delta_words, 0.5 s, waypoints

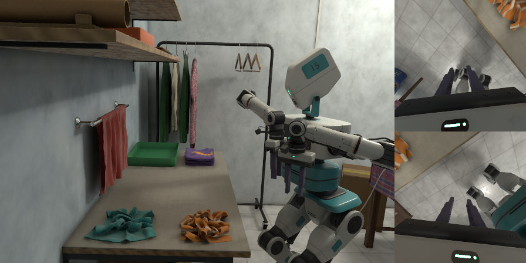R 370 468 1334, 6 100 -5, 62 0 78, 40. L 389 465 1134, 5 100 6, -78 0 63, 39. Base. Camera 1349, 1 20 98, 100 -3 0

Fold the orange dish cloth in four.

R away 1 tipaway 0 L left 1 away 1 tipaway 0 B551500500
